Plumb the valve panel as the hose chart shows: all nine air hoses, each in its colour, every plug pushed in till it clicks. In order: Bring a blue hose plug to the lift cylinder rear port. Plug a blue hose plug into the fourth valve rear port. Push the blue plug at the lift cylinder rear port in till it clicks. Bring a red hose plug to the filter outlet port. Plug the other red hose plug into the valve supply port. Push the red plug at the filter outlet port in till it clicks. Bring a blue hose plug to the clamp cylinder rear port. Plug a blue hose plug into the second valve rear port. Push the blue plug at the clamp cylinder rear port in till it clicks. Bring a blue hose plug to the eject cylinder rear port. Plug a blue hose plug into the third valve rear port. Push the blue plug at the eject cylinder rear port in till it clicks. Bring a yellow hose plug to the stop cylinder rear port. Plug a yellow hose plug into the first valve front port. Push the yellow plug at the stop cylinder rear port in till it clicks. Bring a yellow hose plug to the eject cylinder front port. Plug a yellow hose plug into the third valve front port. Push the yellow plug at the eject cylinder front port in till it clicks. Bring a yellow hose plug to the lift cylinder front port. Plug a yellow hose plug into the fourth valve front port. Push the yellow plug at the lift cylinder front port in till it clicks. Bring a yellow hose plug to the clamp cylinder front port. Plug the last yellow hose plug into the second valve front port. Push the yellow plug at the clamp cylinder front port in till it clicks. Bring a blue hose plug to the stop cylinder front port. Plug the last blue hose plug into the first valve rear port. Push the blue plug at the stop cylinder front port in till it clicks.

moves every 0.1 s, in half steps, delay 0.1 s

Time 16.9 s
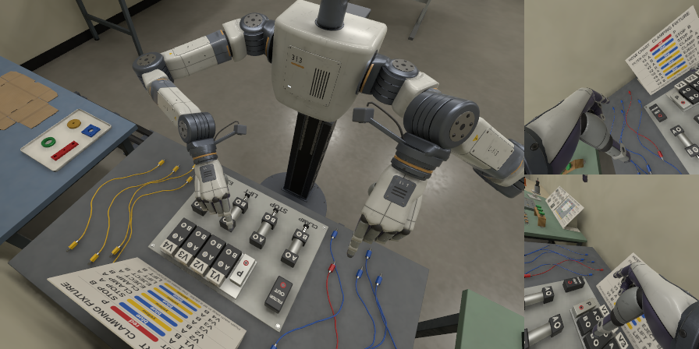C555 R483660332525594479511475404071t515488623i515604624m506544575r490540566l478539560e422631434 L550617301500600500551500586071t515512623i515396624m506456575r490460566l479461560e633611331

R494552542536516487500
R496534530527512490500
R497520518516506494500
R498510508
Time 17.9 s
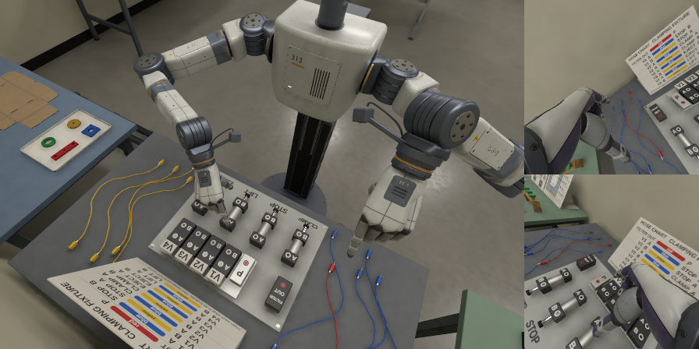C555 R482671342534594500499500400071t515488623i515603624m506544575r490540566l478539560e422633437 L550617301500600500551500586070t515512623i515397625m506456575r490460566l479461560e633611331

Rt500514501i500489500 L504524507505516503500t500487500i500510500
Rt500512500 L506532510507524504500t500490496i500505497
Rt500513500i500492499 L509542513511530505500t500489490i500508488
Rt500513500i500488500 L509550515513536505500t501488484i501512482
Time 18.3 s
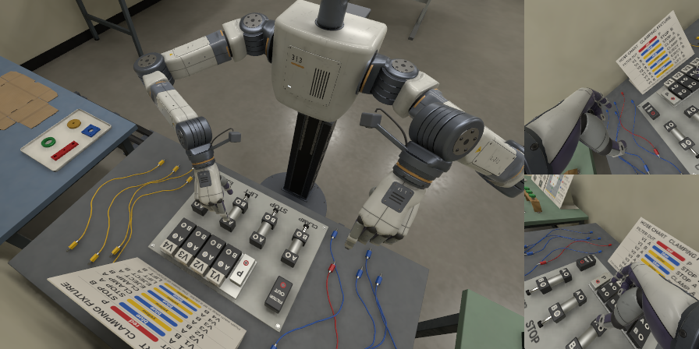C555 R482671342534594499499500400046t515506624i515589625m506544575r490540566l478539560e421633437 L550622303498600504562497578046t515495622i515411624m506456575r490460566l479461560e637614333

Rt500512500i500488500 L510556517513538505500t501490486i501510485
Rt500510500i500488500 L510558517513538505500t501488492i501509493
Rt500503500i500495500m500500499r500501499 L513562522513536505500t499495499i499500500
Rt501517496i502481496m500500497r500500498l501500498 L514570526513536505500t500489497i501510497m500500497r500500498l500500498
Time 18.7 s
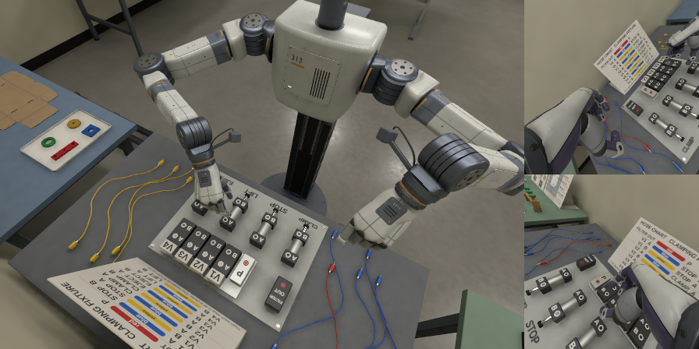C555 R482671342534594499499500400024t515520624i515574625m506543575r490540566l478539560e421633437 L552634307497599514581494559024t517480607i516426608m506456575r490460566l479461560e644619337

Rt500501500i500497500m500501500r500501500l501500500 L516578533513538505500t500498500i501505500m500500499r499500500l500500499
Rt501515496i501484496m500500499r500500499l500500499 L516584535515538508500m500500501
Rt499494502i498507502m500500502r500500501l500500501 L518586535515536508500r500500501l500500501
L518590535513536505500t501495498i501507498m500500499r500500499l500499500
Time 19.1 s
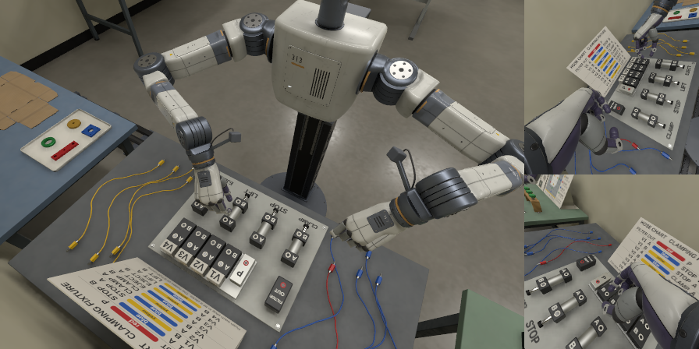C555 R482671342534594499499500400006t516531622i516561623m506544573r490540565l479539559e421633437 L556650314498597524594493535018t517476607i517431608m506456574r490460566l479461559e650623342

Ri499510502m500500501 L517586537513536505500t501486495i502514494m500500497r500500497l500500498
Rt500497500 L517588537513538505500t500499500i499498500m500500501r500500501l501500500e506512508
L516588535513538505500t500505502m500500502r500500501e503516505
L516588533513538505500
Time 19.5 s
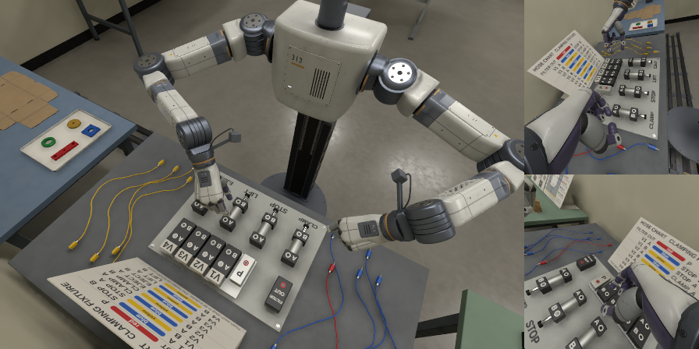C555 R482671342534594499499500400020t515523625i515571626m506544574r490540566l479539560e421633437 L560668322502594533600495508009t517470605i518436606m506457574r490460565l479461559e653627346

L512588532513536505500l500500501
L512590528513538505500
L509590521513538505500
L508590518511538505500
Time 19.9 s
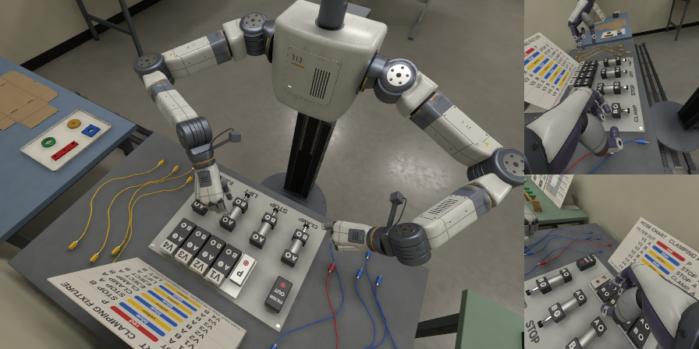C555 R482671342534594499499500400020t515522624i515571626m506544574r490540566l479539560e422633437 L562684328507592540599498485017t517475607i517431607m506456574r490460566l479461560e651633345

L506590518511538505500
L506588518511536505500
L506580516512532503500
L505568512508528502500
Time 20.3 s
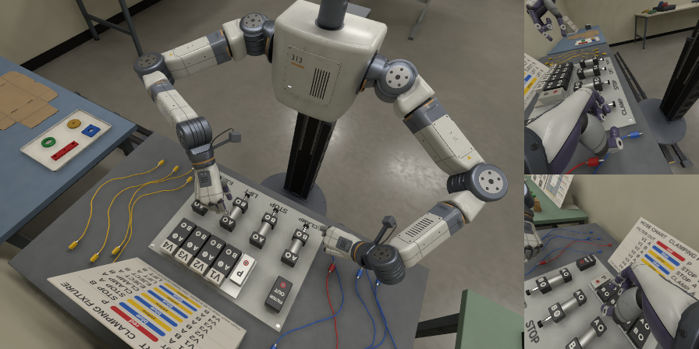C555 R482671341534594500499500400020t515522624i515571626m506544574r490540566l479539560e422633437 L564704332516588545590505457017t517475607i517431607m506456575r490460566l479461560e643644342

L504550509505522503500e466524489
L502532507503514503500
hold
L500504500500502500500
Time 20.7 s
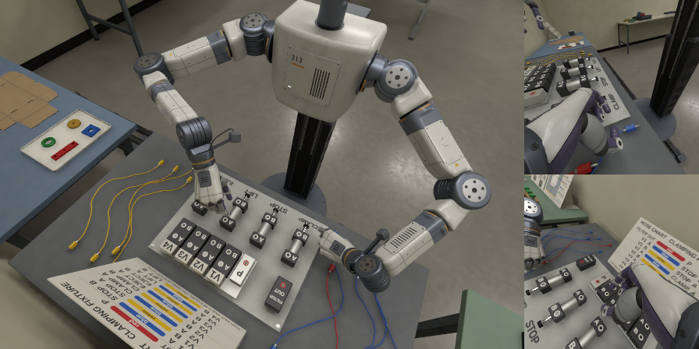C555 R482671341534594500499500400020t515522624i515571626m506544574r490540566l479539560e422633437 L565713334521586546583509446017t517475607i517431607m506456575r490460566l479461560e636649341

hold
hold
R500500500 L503504505
L506510508
L514520516500502500500
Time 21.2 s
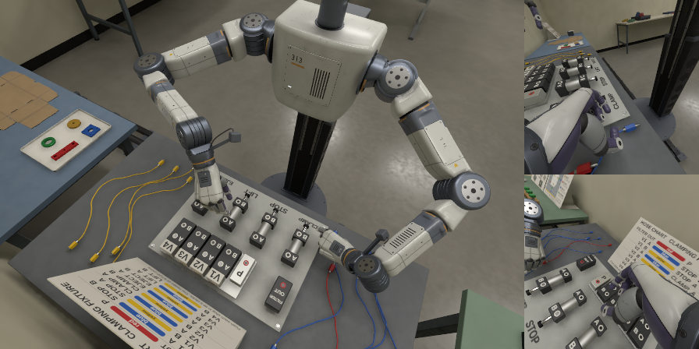C555 R482671341534594500499500400020t515522624i515571626m506544574r490540566l479539560e422633437 L565714334521586546583509445017t517475607i517431607m506456575r490460566l479461560e635650341

L519528521
L522534526
L521534524498502500500
L515534520
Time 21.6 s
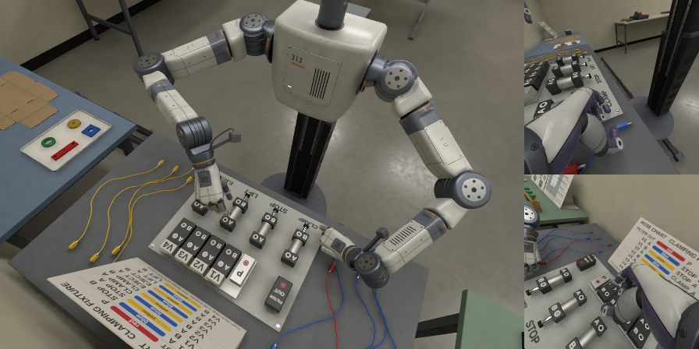C555 R482671342534594499499500400020t515522624i515571626m506544574r490540566l479539560e421633437 L568719338521586546583509444017t517475607i517431607m506456575r490460566l479461560e638651343

L511532513
L505530505
L501526502
L500520502
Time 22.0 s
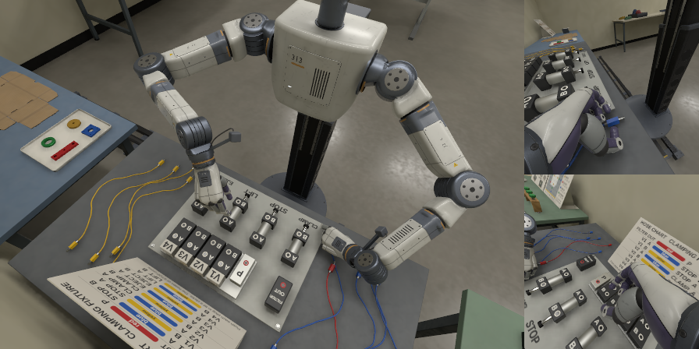C555 R482671342534594499499500400020t515522624i515571626m506544574r490540566l479539560e422633437 L571725341522587545582508444017t517475607i517431607m506456575r490460566l479461560e639653344

L500512500
L502512500500500498500i500500501
Li500500502r500499501
hold
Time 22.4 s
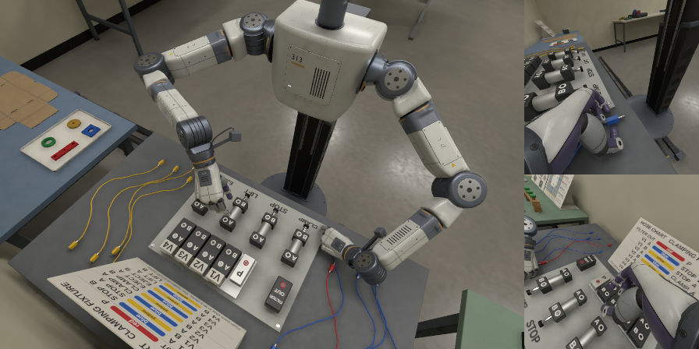C555 R482671342534594499499500400020t515522624i515571626m506544574r490540566l479539560e422633437 L571727341521587545582509444017t517475606i517431606m506456575r490460566l479461560e638654344

Lt499500500
L502512500i499499502r501499501
hold
L504512499499498496500
L506510500500494494500
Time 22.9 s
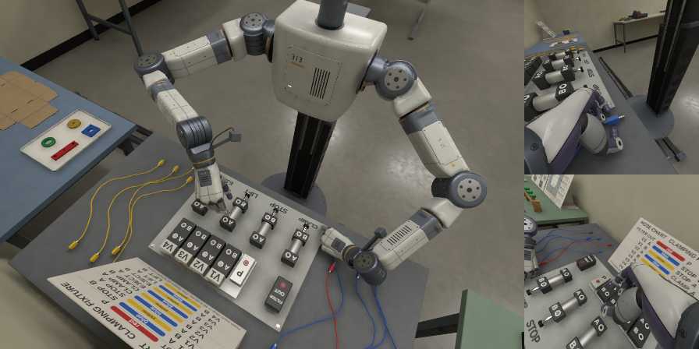C555 R482671342534594499499500400020t515522624i515571626m506544574r490540566l479539560e422633437 L571727341520587545582510444017t517475606i517431607m506456575r490460566l479461560e638654344

L509508498498492493500t499500500i499499502
L510506494498488493500
L512504493498486493500t501500500
L512502493498484493500t501500500
